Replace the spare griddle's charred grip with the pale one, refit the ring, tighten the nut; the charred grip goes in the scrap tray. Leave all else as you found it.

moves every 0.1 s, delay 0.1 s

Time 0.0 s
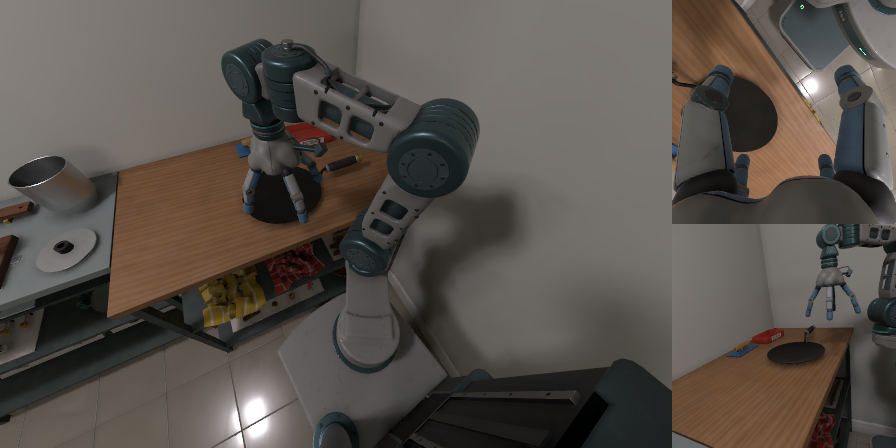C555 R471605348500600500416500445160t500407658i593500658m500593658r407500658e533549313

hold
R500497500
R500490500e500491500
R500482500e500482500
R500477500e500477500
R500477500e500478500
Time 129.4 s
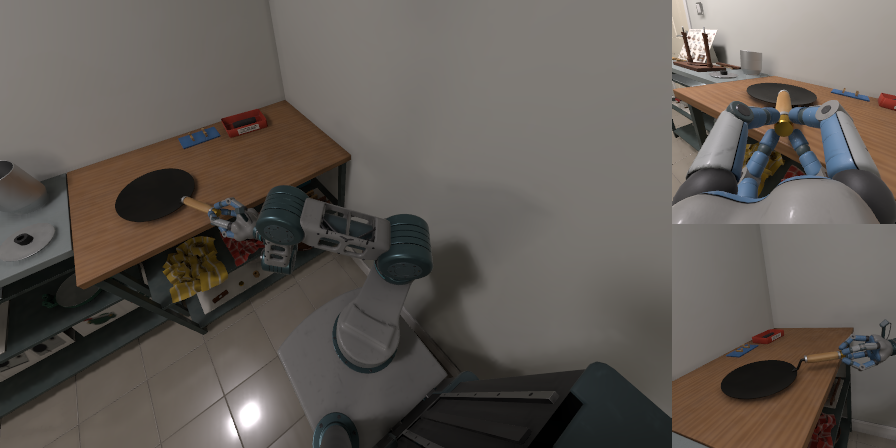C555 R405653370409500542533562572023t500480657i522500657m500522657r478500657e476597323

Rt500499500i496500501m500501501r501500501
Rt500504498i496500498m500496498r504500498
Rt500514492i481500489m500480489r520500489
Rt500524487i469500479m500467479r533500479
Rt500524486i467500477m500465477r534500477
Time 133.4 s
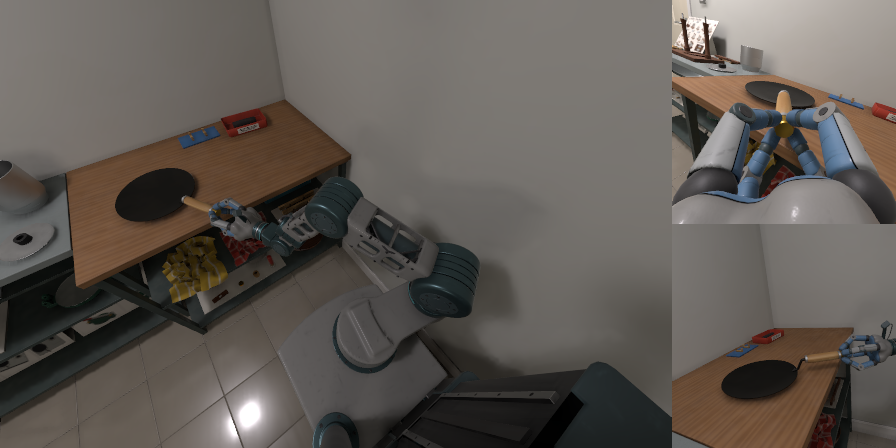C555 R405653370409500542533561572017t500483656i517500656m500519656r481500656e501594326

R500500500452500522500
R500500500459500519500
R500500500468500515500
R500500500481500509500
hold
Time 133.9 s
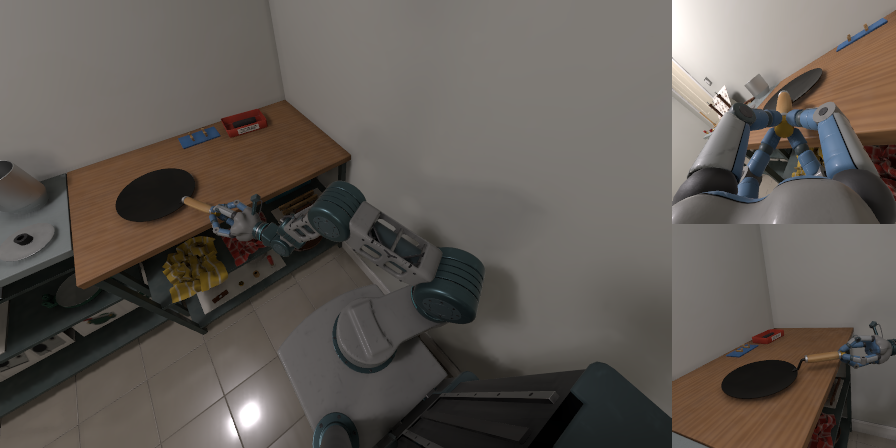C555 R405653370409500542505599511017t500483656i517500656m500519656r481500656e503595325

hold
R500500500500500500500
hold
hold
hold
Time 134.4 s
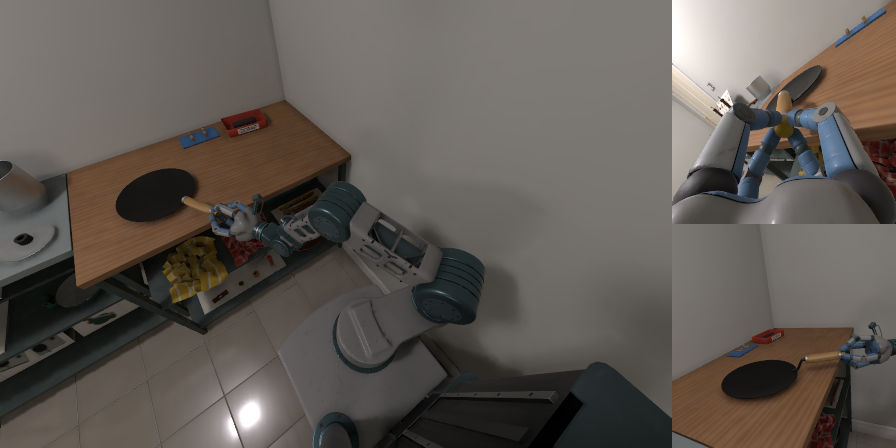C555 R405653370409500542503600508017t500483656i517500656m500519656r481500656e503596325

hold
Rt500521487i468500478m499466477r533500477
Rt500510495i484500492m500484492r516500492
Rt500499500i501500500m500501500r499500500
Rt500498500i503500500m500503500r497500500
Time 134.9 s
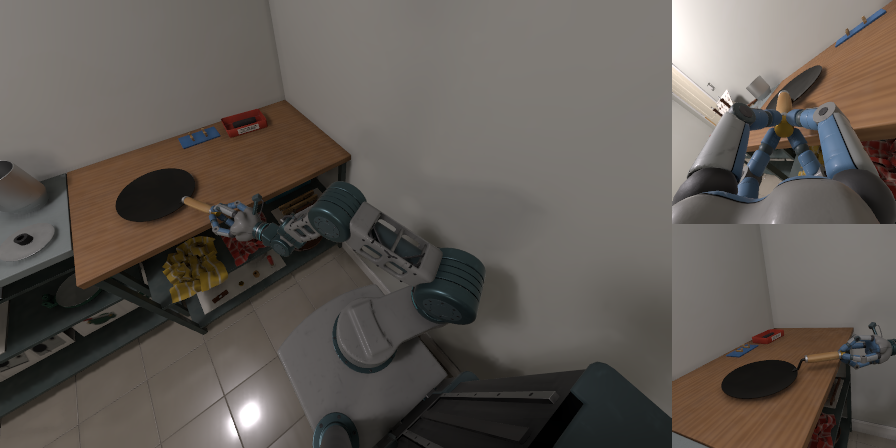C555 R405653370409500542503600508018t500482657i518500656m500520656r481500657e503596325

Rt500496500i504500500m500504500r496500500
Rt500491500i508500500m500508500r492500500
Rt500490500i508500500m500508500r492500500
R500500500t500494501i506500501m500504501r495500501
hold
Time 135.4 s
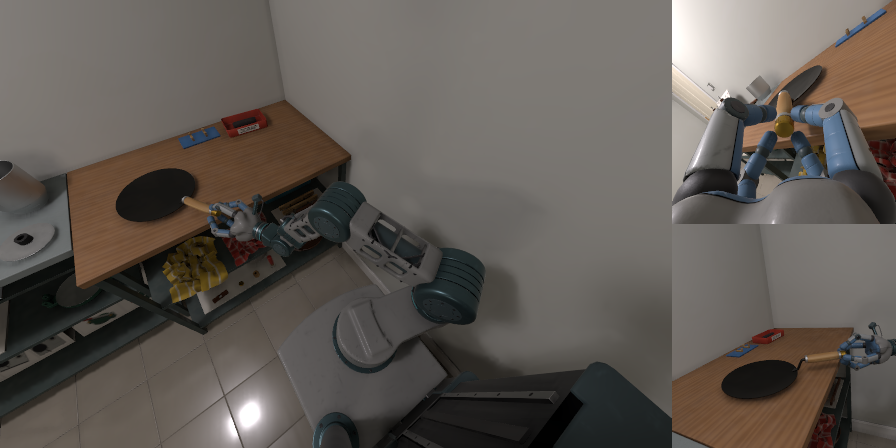C555 R405653370409500542503600508037t500472657i527500657m500528657r472500657e503596325

hold
hold
R500500500508500496500
R500500500518500491500
R500500500530500486500
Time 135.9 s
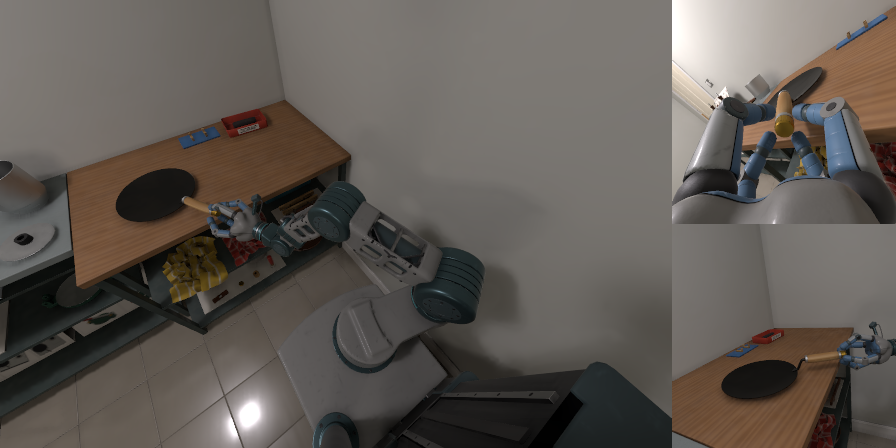C555 R405653370409500542507599516037t500472658i529500657m500528658r471500658e503595325

R500500500541500482500
R500500500547500479500
R500500500549500478500
R500500500549500477500
R500500500549500477500
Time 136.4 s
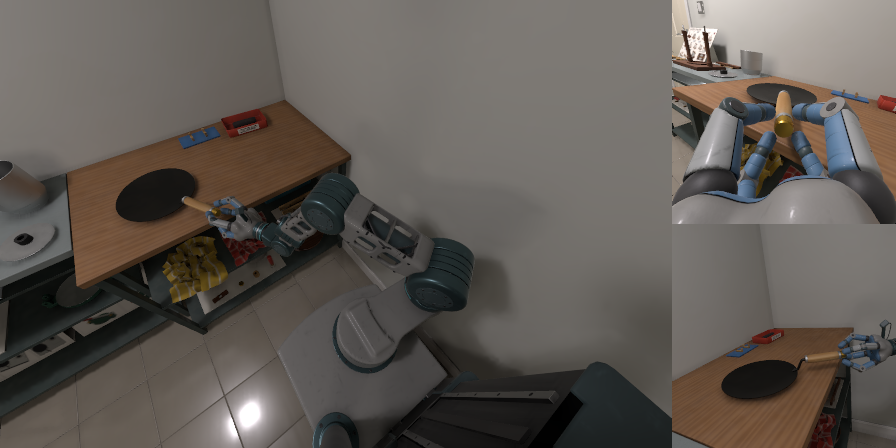C555 R405653370409500541535552578037t500472658i529500657m500528658r471500658e499592327

R500499501549500478500
R500501500549500478500
R499500500549500478500
R500500500549501478500
R500500501549501478500
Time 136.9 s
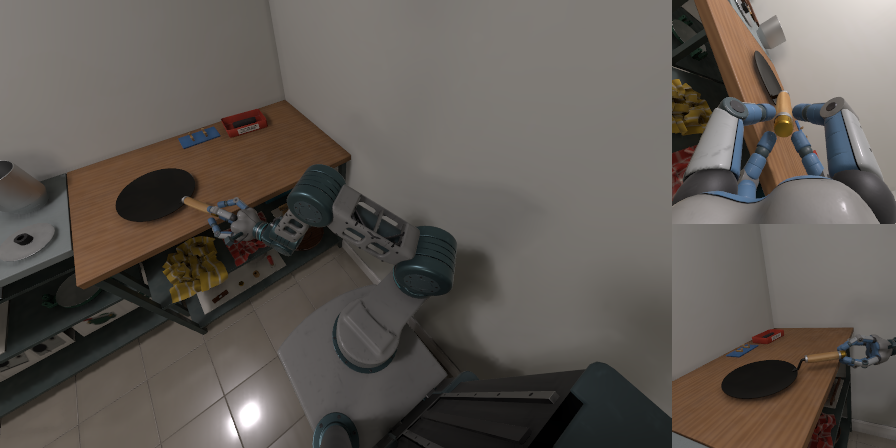C555 R405653370409500541537458583037t500472658i529500657m500528658r471500658e493589329

R501500500550501478500
R500500501549500477500
R500500501549500477500
R499500501549501478500
R500500501549501479500
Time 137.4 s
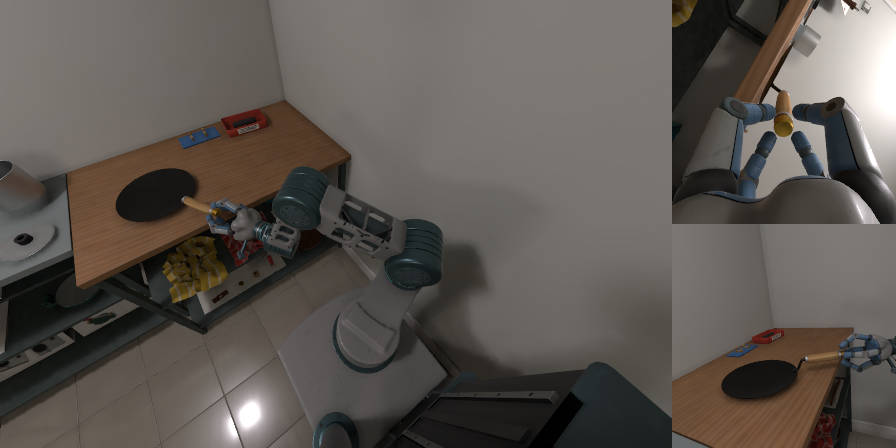C555 R405653370409501541505401513037t500472658i529500657m500528658r471500658e486588327

R500499500549501478500
R500500501549501478500
R500500500549500478500
R500500500549500478500
R499500500549500479500
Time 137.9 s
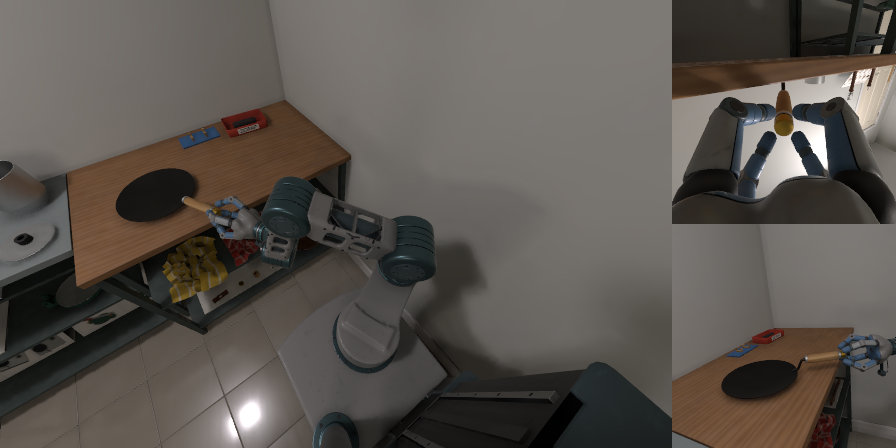C555 R405653370409501541469434432037t500472658i529500657m500528658r471500658e480592324

R500500500549501479500e495509497
R500500500549501479500e502503498
R500500500549500479500e503501500
R500501501549500478500e500502499
R500500500549500477500e500500500
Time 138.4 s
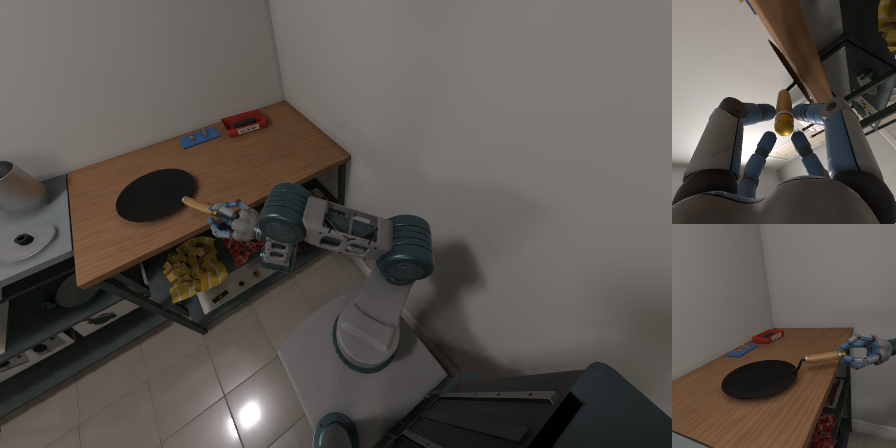C555 R405653370409500541460525412037t500472658i529500657m500528658r471500658e477595323

R500499500549500478500e500499501
R501500501550500478500e501501501
R500499500550500478500e501500500
R501502499549500477500e500500499
R500500499549500478500e500501499
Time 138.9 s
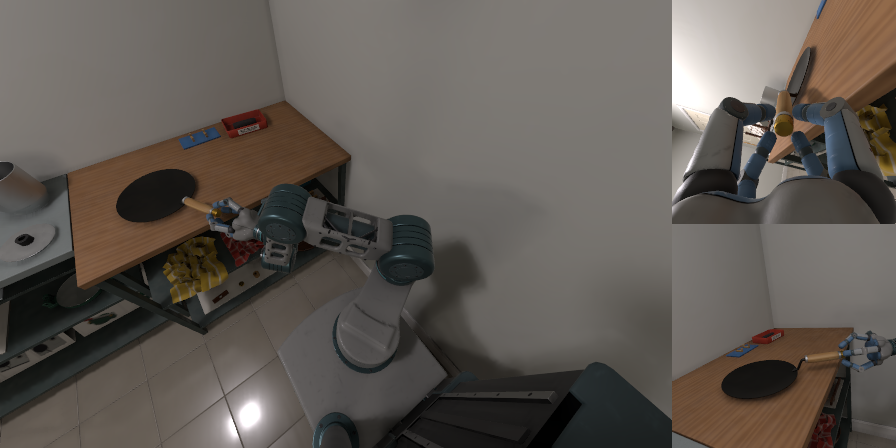C555 R405654370409500542487595470037t500472658i529500657m500528658r471500658e477596323

R500499500549500478500e499501500
R500500500549500478500e500501500
R500501500548500478500e499501500
R500499500542500481500
R500500500533500485500e496503502
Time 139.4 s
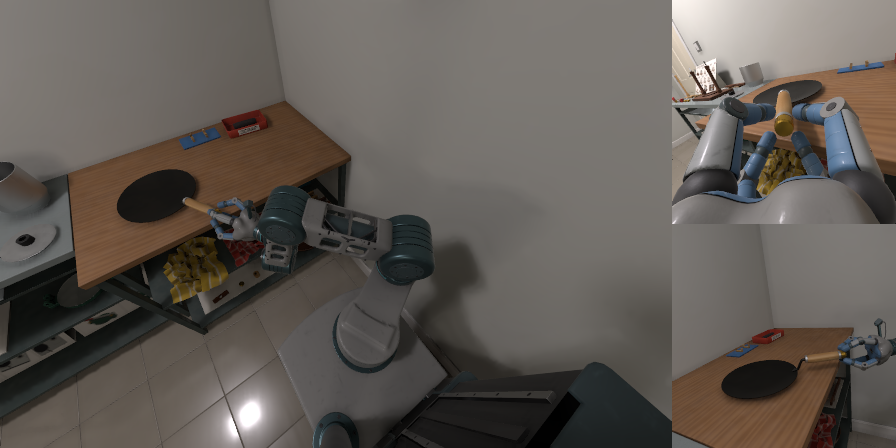C555 R405655370409500542524581553037t500472658i529500657m500528658r471500658e477598323

R499501500520500490500
R501499501508500496500
hold
hold
hold
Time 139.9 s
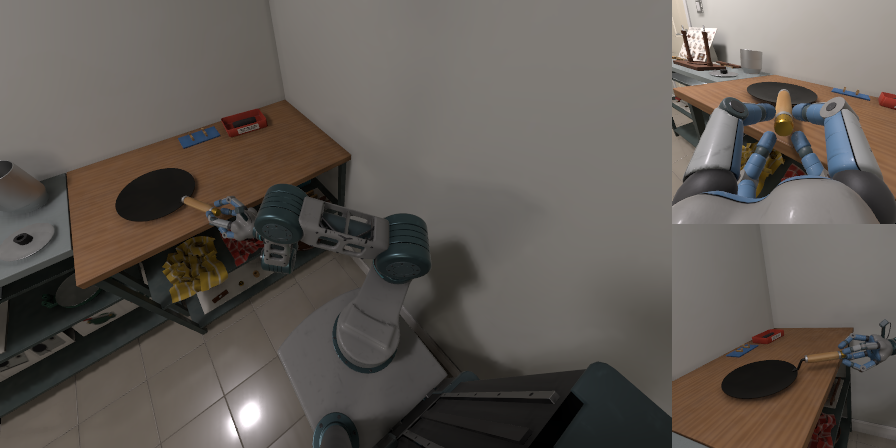C555 R405653370409501542533562571037t500472658i529500657m500528658r471500658e475596323

Rt500505500i495500500m500495500r505500500
hold
Rt500506500i495500500m500495500r505500500
Rt500506500i495500500m500495500r506500500
Rt500505500i495500500m500495500r505500500
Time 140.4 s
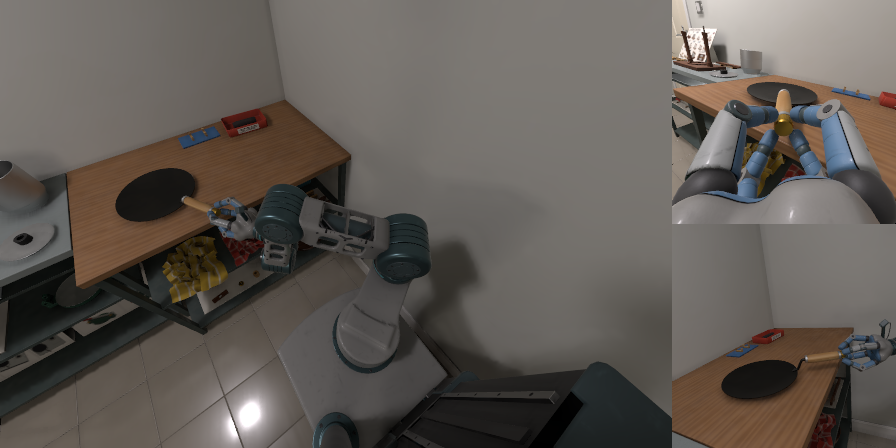C555 R405653370409501542533562571027t500477658i524500658m500523658r476500658e475596323

Rt500506500i495500500m500495500r505500500
R500500500t500500499i495500500m500494500r506500500
Rt500503498i497500498m500496498r504500498
Rt500514493i481500490m500480489r520500489
R499500500t500524487i468500479m500468478r533500478
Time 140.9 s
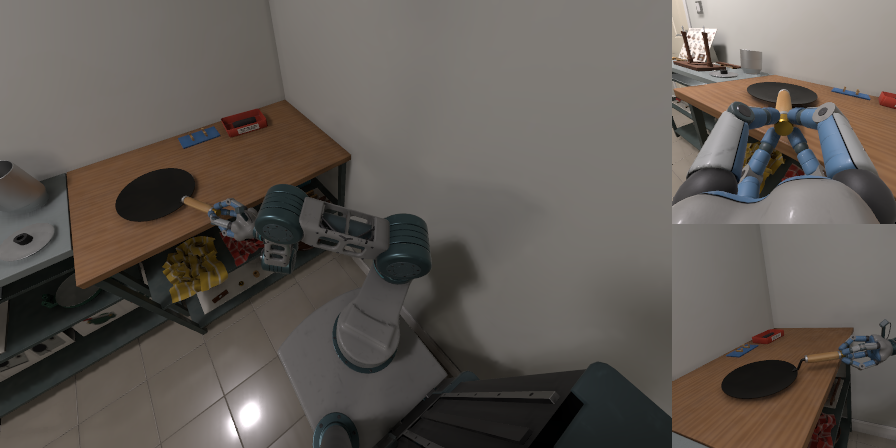C555 R405653370409501542533562571020t500480658i520500658m500520658r480500658e476596323

R500500500497500502500t500528483i462500472m500461471r539500471
R500500500488500506500i463500473m500462472r538500472
R501500500476500511500
R501500500464500516500t500526484r537500473
R501500500456500520500
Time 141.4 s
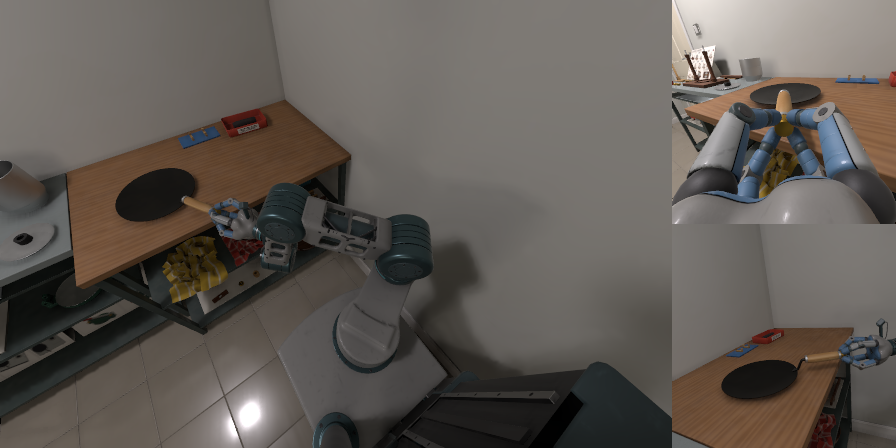C555 R405653370409500542525581554017t500482657i518500657m500518657r482500657e477595323

R501500500452500522500
R501500500451500522500e516488506
R501500499451500521500
R500500499452500521500
R500500499452500522500
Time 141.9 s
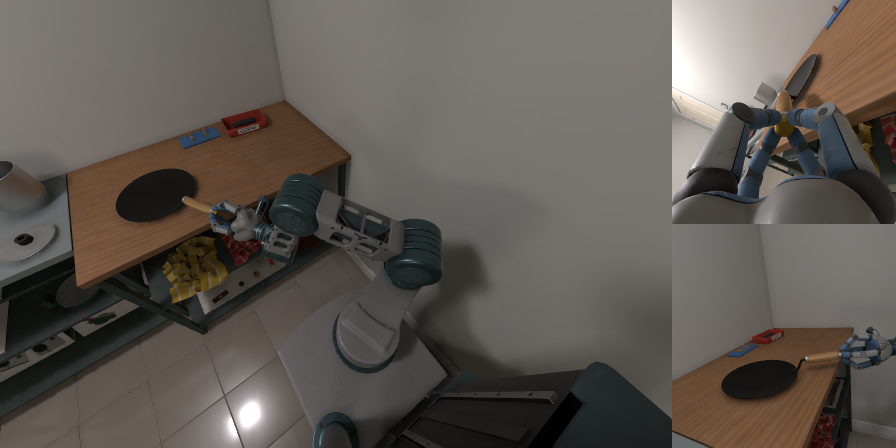C555 R405654370409500542487595472017t500482657i518500657m500518657r482500657e484591325

R501500500451500522500
R501500500451500522500
R501500500452500521500
R501500500452499521500
R501500500452499522500
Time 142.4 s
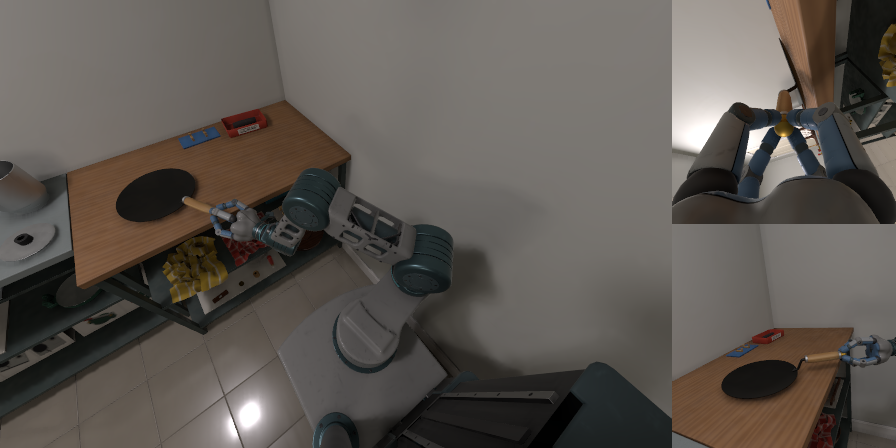C555 R405654370409500542460529413017t500482657i518500657m500518657r482500657e491589327

R501500500452500522500
R500500499452500521500
R500500499452500521500e515506497
R500500499451500522500
R500500500452500522500
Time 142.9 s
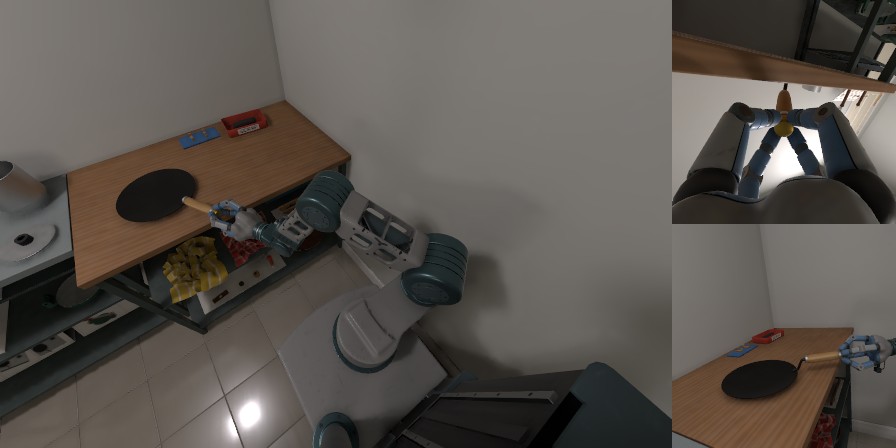C555 R405654370409500542467438429017t500482657i518500657m500518657r482500657e497591328

R500500500452500522500
R500500500452500522500
R500500500452500522500e504502499
R500500500452499522500
R500500500452499522500
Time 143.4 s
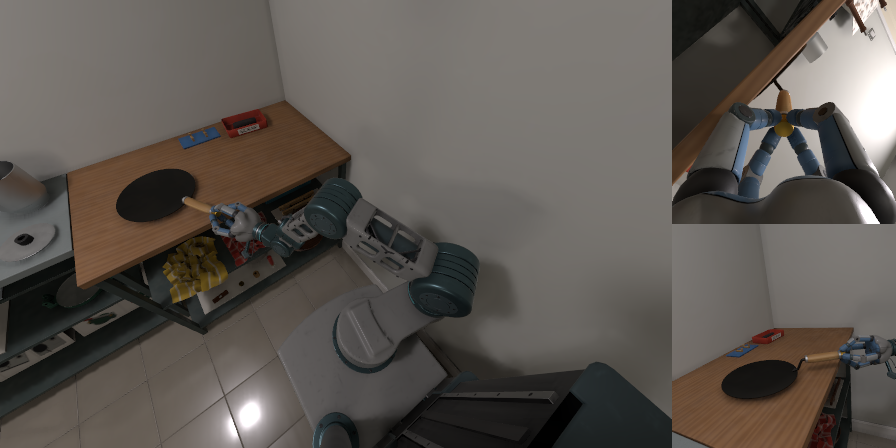C555 R405653370409500542503400505017t500482657i518500657m500518657r482500657e501594326

R500500500452500522500
R500500500455500520500e495494502
R500500500465500515500
R500500500476500511500
R500500500481500509500
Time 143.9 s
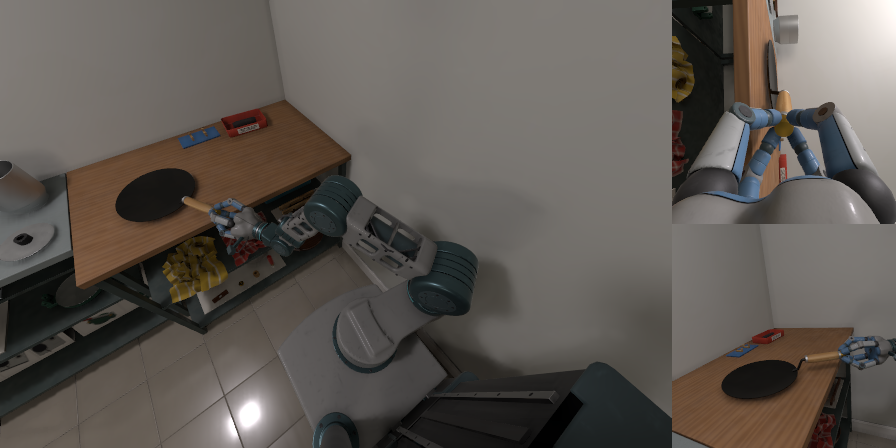C555 R405653370409501542532436570017t500482657i518500657m500518657r482500657e501593326

R500500499481500509500e498498501
R500500500481500509500
R500500500481500508500
R500500500481500508500
R500500500481500509500e498498502
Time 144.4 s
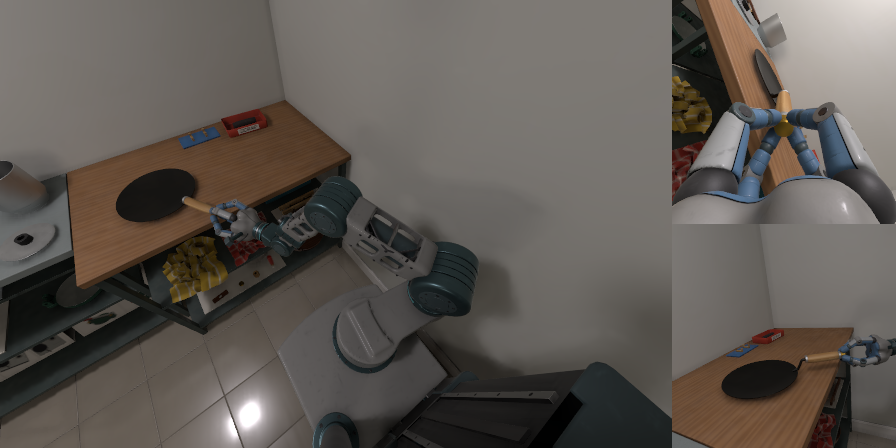C555 R405653370409501542539469587017t500482657i518500657m500518657r482500657e501594326

R500500500481500509500
R500500500481500509500
R500500500481500509500
R500500500481500509500
R500500500481500508500e499497501
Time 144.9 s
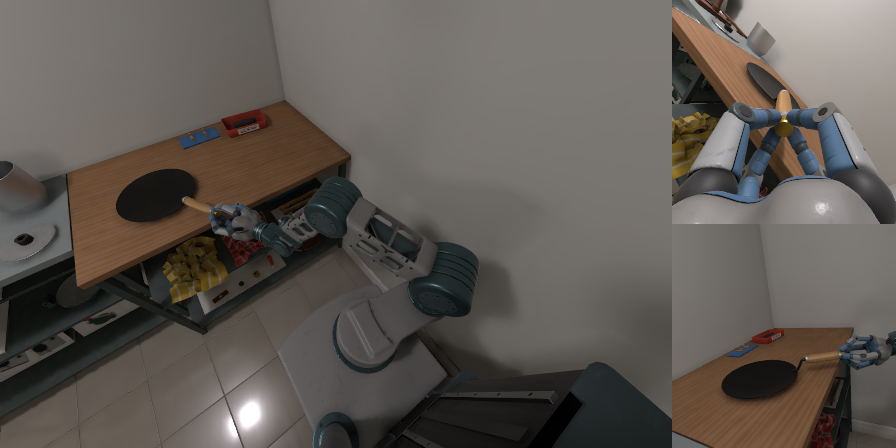C555 R405654370409500542541507591017t500482657i518500657m500518657r482500657e501594326

R500500499481500508500
R500500500481500509500
R501500500482500509500
R500500500486500507500
R500500500490500504500e498497500
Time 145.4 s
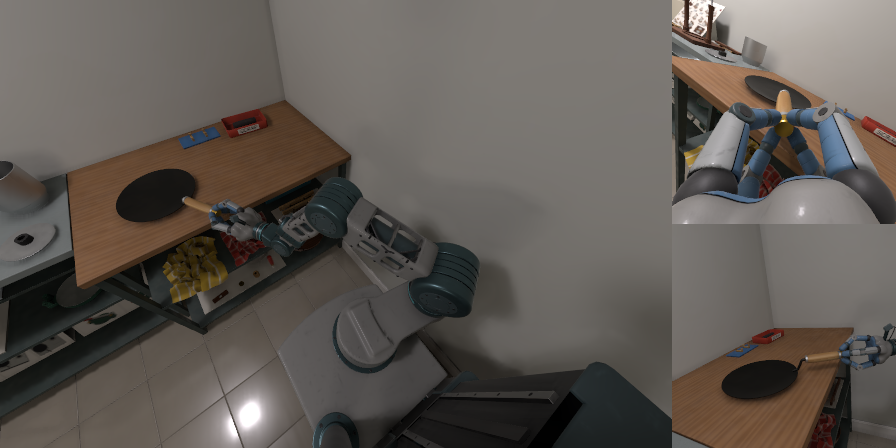C555 R405654370409500541538540583017t500482657i518500657m500518657r482500657e501594326

R500500500493500503500
R500500500493500503500
R501500500492500504500t500525485i463499473m500462472r537499473
R500500500492500504500
R500500500492500504500
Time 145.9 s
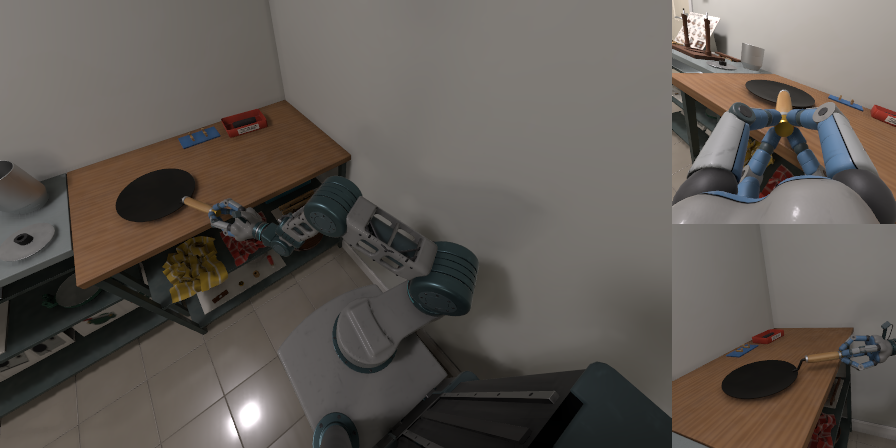C555 R405653370409500541536552578017t500482657i518500657m500518657r482500657e501593326

R500500500492500503500
R500500500492500503500
R500500500492500504500
R500500500501500500500
hold
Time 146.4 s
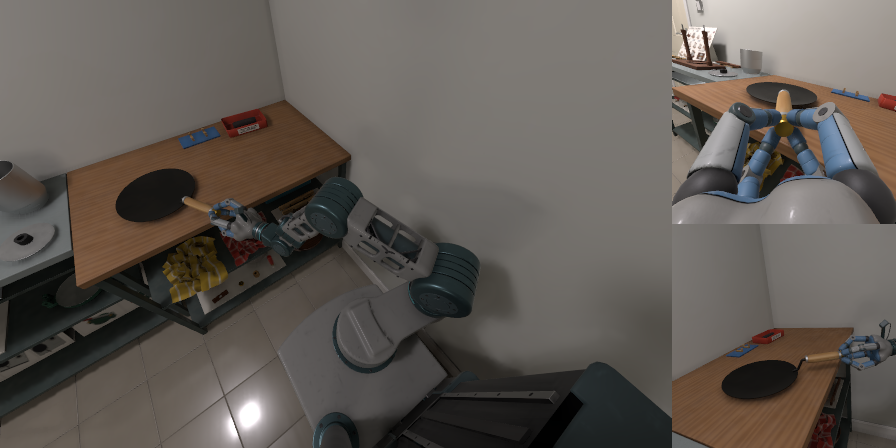C555 R405653370409500542533561572017t500482657i518500657m500518657r482500657e501594326

R500500500501500499500
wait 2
Rt500519489i471499481m500470480r529499481
Rt500507497i489500495m500489495r511500495
Rt500499500i501500500m500501500r499500500
Rt500497500i503500500m500503500r497500500
Rt500495500i505500500m500505500r495500500
Rt500485499i515500499m500515499r485500499
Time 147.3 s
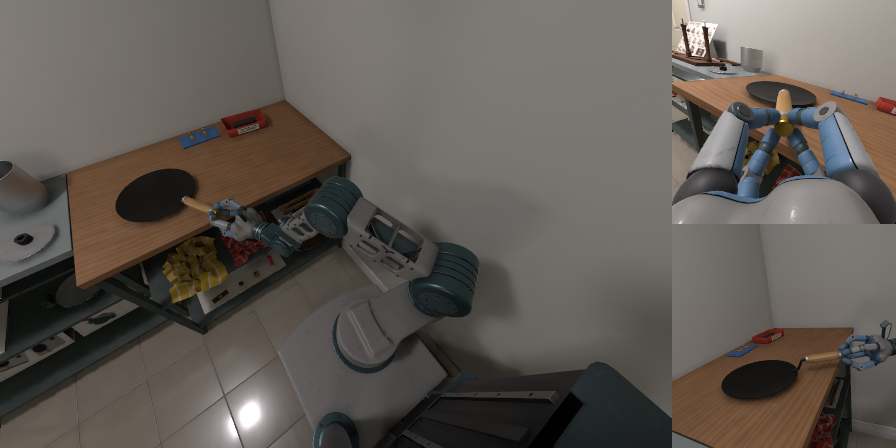C555 R405653370409501542534558574022t500480657i521500657m500521658r480500658e501593326

Rt500485500i515500500
Rt500490500i510500500m500510500r490500500
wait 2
Rt500501500
hold
R501500500
R507500497
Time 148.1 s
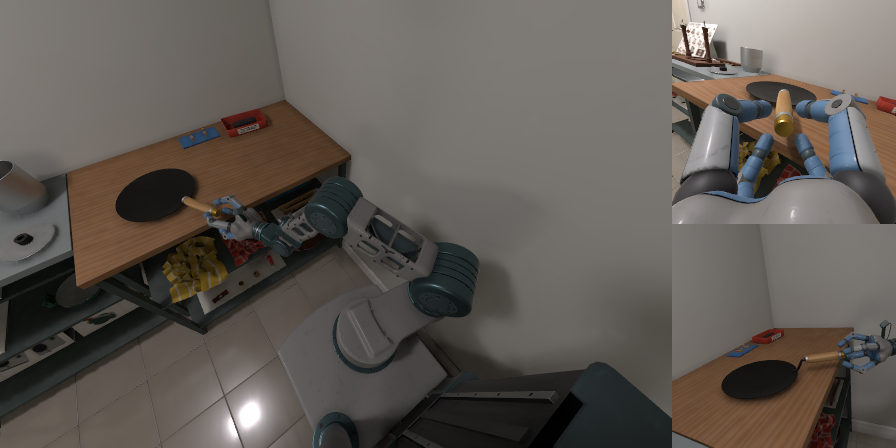C555 R405653370409501542534558574050t500466657i535500657m500535657r466500657e501594326

R516499493
R527499486499500499500
R534498482498500496500
R526494480494499490500
R513491481491499484500e520458475
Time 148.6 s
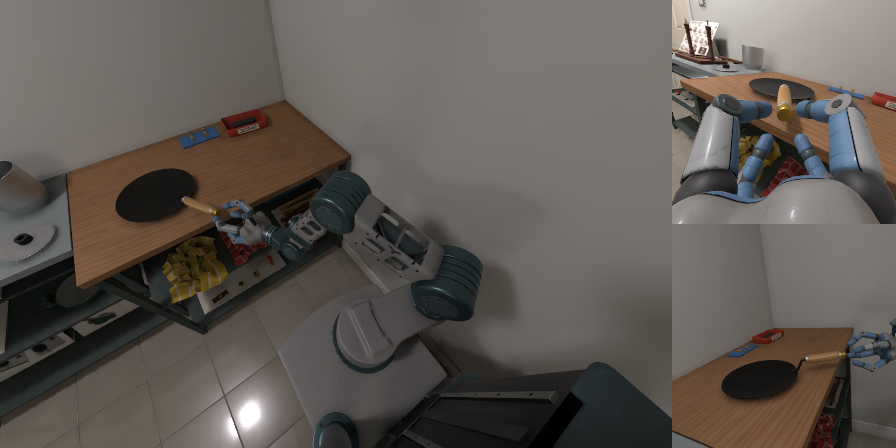C555 R415653365409504542536558573050t500466657i535500657m500535657r466500657e505587325

R503489482489500481500e516456472
R499490485488501480500e514459478
R498489486488501479500e513463486
R497489487488502479500e511467493
R497489486488502479500e509473498
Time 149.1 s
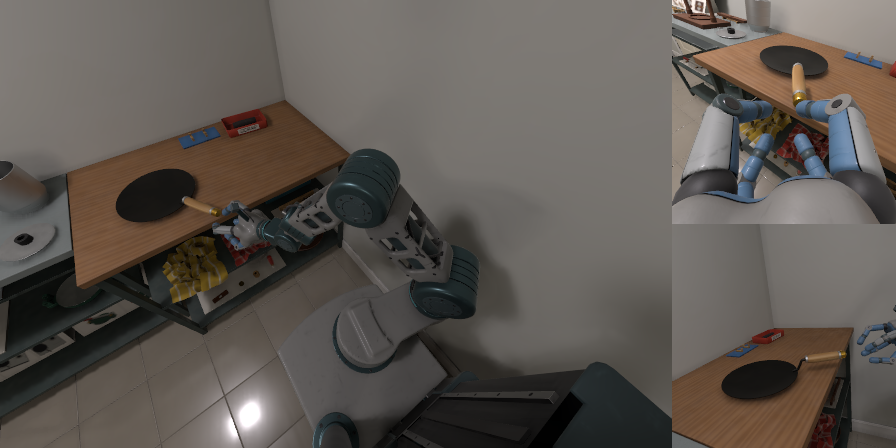C555 R418649356416539537554557562049t500466657i535500657m500535657r466500657e514567314

R496489486488502479500e505478503
R496489486488502479500e499483507
R495489486489502478500
R495490486489502478500
R495490485489502479500
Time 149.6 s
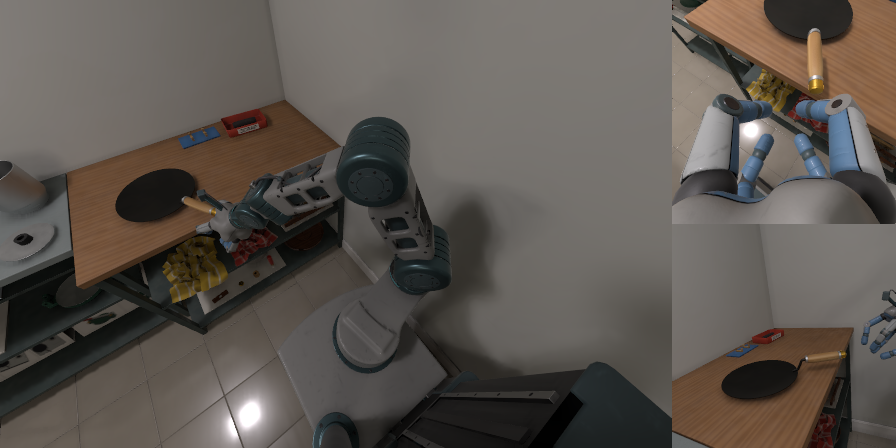C555 R417645348438574528575544549049t500466657i535500657m500535657r466500657e515556315

R495490486489502479500
R494490486489502479500
R494490486489502479500
R494491486489502479500
R494492488490502480500
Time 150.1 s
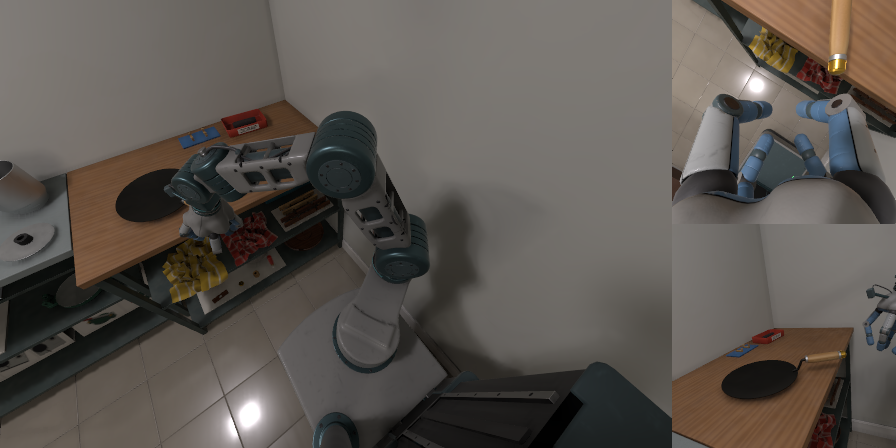C555 R416640340471595512589522539049t500466657i535500657m500535657r466500657e503557320

R495494489492501483500
R496496492494501487500
R497497494496501491500
R499498497498500495500
R500500499
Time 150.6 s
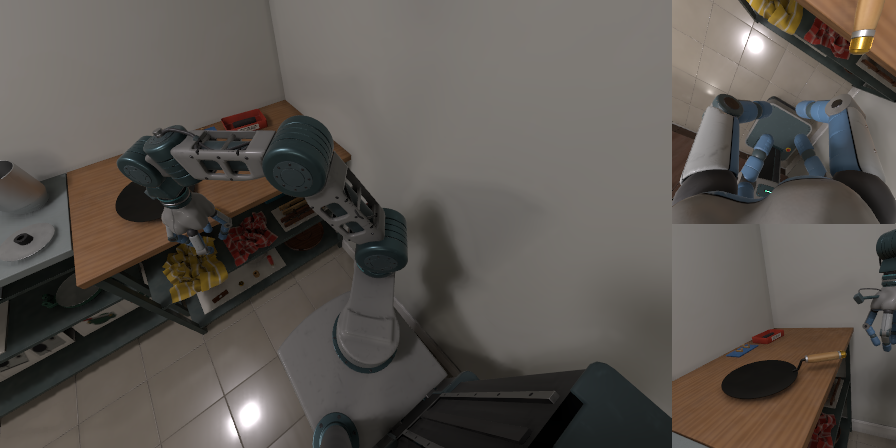C555 R415637335498600500594502535049t500466657i535500657m500535657r466500657e487561325

hold
hold
hold
B503500500
B513500500
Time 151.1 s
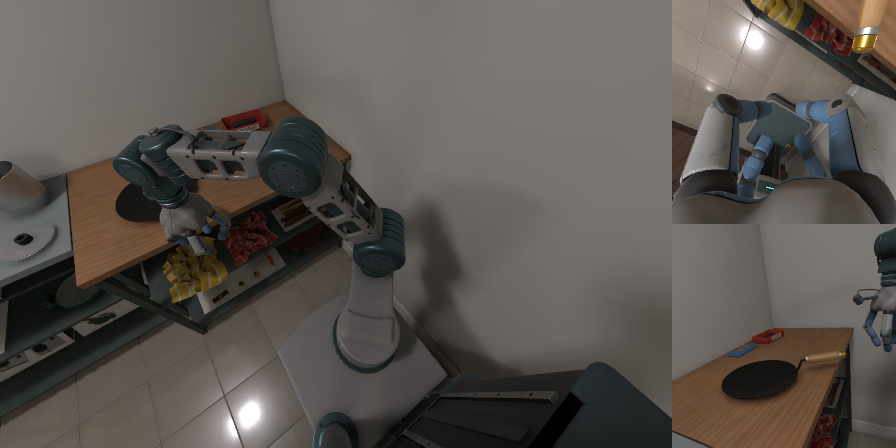C555 R415637335499600499594501535049t500466657i535500657m500535657r466500657e486562325

B527500500
B540500500
B549500500
B556500500
B559500500
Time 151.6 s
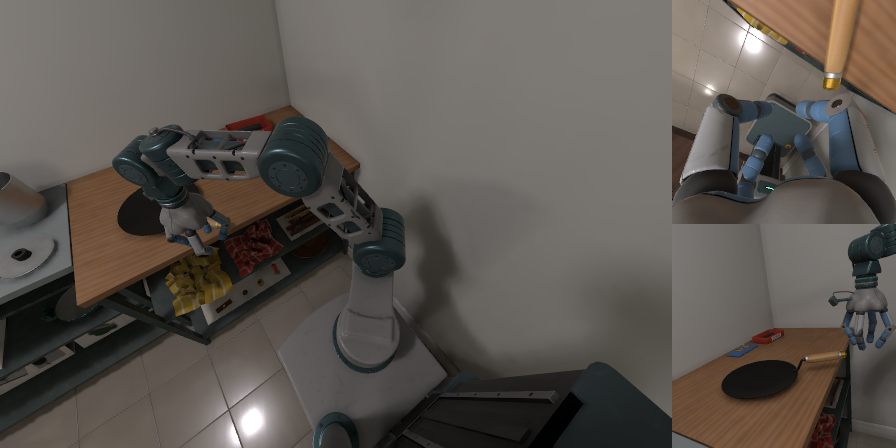C555 R415637335499600499594501535049t500466657i535500657m500535657r466500657e488562322

B559500500
B555500500
B548500500
B538500500
B525500501
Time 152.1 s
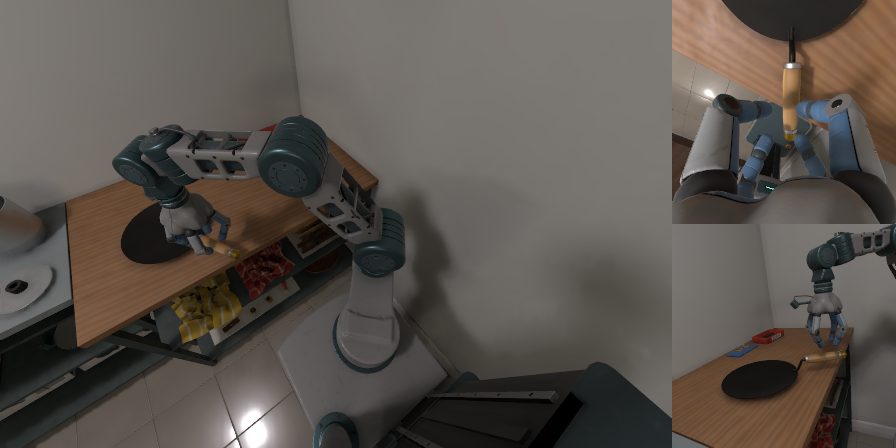C555 R415637334499600499594501535049t500466657i535500657m500535657r466500657e487562323

B511500500
hold
hold
hold
hold
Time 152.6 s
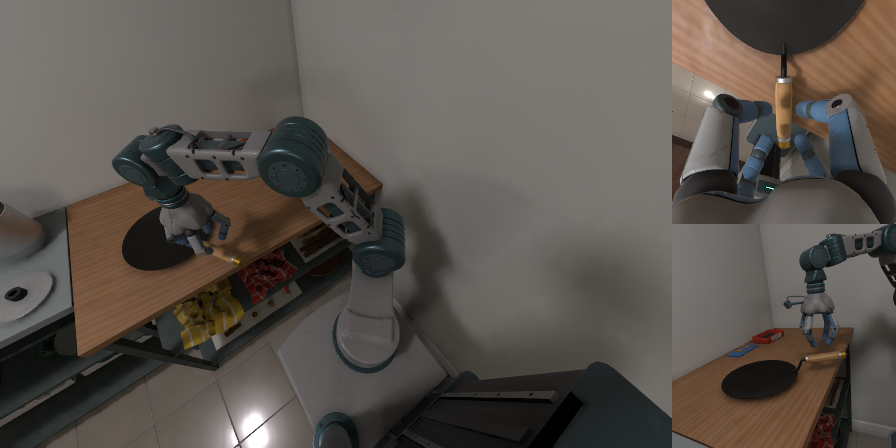C555 R415637335499600499594501535049t500466657i535500657m500535657r466500657e486562325

hold
R500508500t500494500i505500500m500505500r494500500
R499516499t500492500i508500500m500508500r492500500
R499526499501500499500
R500531499
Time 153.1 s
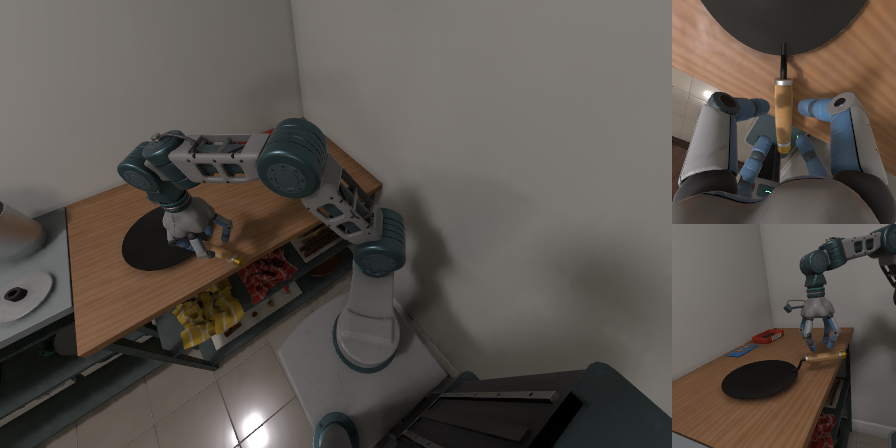C555 R415641334499600499594501535061t500460657i540500657m500540657r460500657e485562325

R500528499
R500520500
R500510500
hold
hold
